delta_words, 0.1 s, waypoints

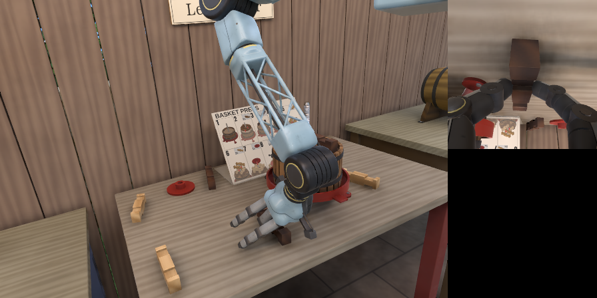R 105 486 688, -18 82 54, -94 1 -33, 21, tips 0 -24 175, 30 117 163, 0 21 177, -30 116 163. Camera 525, -3 34 94, 100 9 0

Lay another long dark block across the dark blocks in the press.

R left 1 up 9 away 1 cw 1 close 14t500524490i500490507m500463480r500490507
